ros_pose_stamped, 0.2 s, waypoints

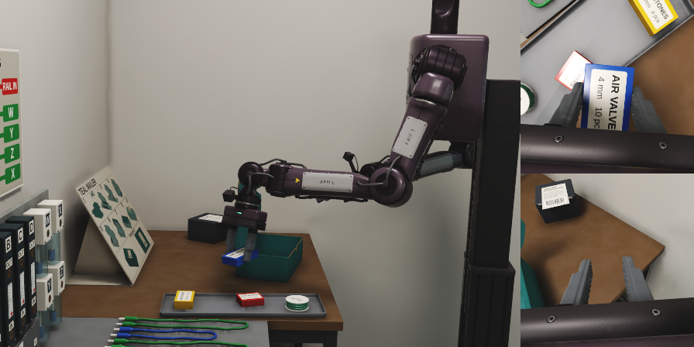R 374 -242 179, 75 -44 -50, -50 -87 0, 34. L 547 263 116, 11 26 -96, 88 -47 -3, 51. Base. Camera 204 1823 589, 18 -97 -16, -98 -19 3
right_pose: {position: {x: 0.3743, y: -0.2423, z: 0.1788}, orientation: {x: 0.837, y: -0.223, z: 0.483, w: 0.131}}
right_gripper: {position: 0.0343}
left_pose: {position: {x: 0.5471, y: 0.2633, z: 0.1159}, orientation: {x: -0.849, y: -0.510, z: -0.112, w: 0.083}}
left_gripper: {position: 0.0510}
base: {forward: 0.0000, left: 0.0000, turn_left: 0.000}

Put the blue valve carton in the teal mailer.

right_pose: {position: {x: 0.3744, y: -0.2423, z: 0.1788}, orientation: {x: 0.837, y: -0.223, z: 0.482, w: 0.131}}
left_pose: {position: {x: 0.5270, y: 0.2128, z: 0.1282}, orientation: {x: -0.910, y: -0.396, z: -0.112, w: 0.055}}
left_gripper: {position: 0.0481}
base: {forward: 0.0001, left: 0.0000, turn_left: 0.000}
